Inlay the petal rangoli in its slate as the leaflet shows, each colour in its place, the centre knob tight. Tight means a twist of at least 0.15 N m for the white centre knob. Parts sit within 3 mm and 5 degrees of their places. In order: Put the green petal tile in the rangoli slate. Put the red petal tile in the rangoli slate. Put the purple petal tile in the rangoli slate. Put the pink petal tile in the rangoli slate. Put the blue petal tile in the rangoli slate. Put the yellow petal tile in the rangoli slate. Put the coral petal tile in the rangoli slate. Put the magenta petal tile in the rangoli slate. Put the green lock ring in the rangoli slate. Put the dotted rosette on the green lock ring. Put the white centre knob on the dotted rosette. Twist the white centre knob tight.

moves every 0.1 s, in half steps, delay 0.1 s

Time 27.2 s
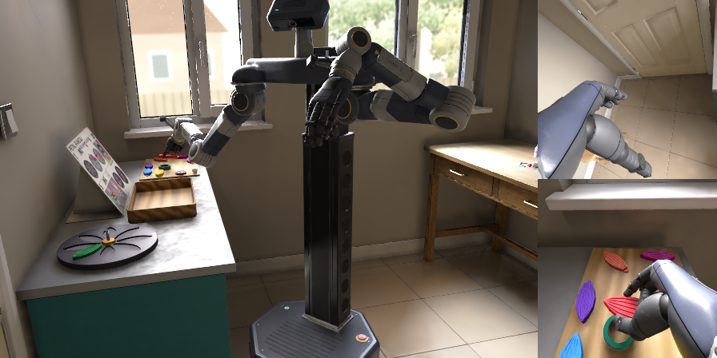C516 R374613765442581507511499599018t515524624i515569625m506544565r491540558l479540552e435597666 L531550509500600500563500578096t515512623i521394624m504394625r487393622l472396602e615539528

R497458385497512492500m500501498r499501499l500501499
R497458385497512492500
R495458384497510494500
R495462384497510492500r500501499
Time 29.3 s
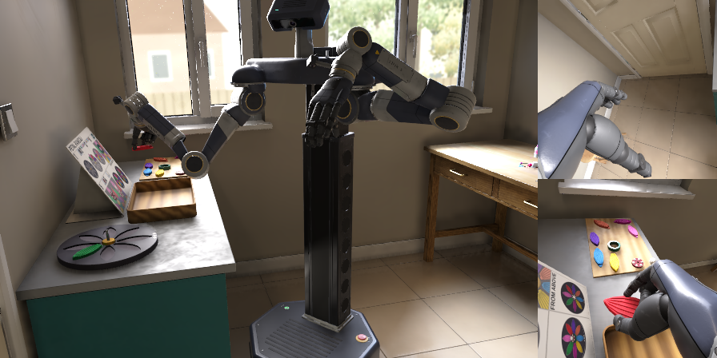C516 R371585678459590518540500592018t515524624i515569625m506545562r490542556l478542551e434594624 L531550508500600500563500578096t515512623i521394624m504394625r487393622l472396602e615539528

R502498500 B513516500
R503496496500500500500 B519524500
B525531500
B531536500
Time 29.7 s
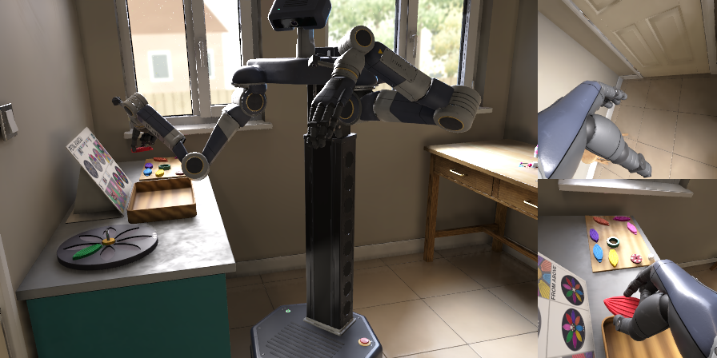C516 R373586669459590517540500592018t515524624i515569625m506545562r490542556l478542551e437594612 L533549499500600500563500578096t515512623i521394624m504394625r487393622l472396602e617539516

B535541500
B538546500
B540549500
B542551501
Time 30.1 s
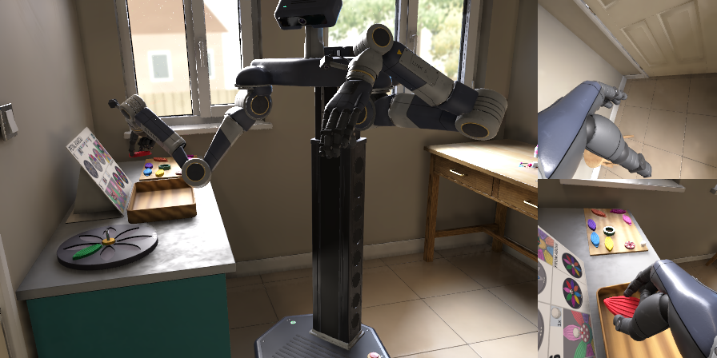C516 R377586644460590518540500592018t515524624i515569625m506545562r490542556l478542551e441594587 L537549475500600500563500578096t515512623i521394624m504394625r487393622l472396602e622539491

B544552501
B544552500
B542551500
B540549500
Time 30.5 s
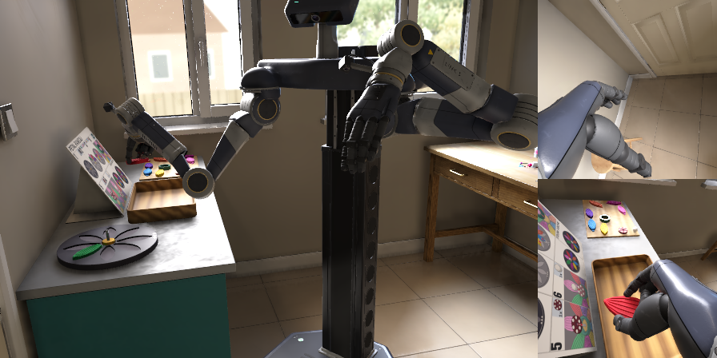C516 R383585614459590518540500592018t515524624i515569625m506545562r490542556l478542551e447594557 L543550445500600500563500578096t515512623i521394624m504394625r487393622l472396602e628539462

B538545500
B534541500
B529535500
B524529500
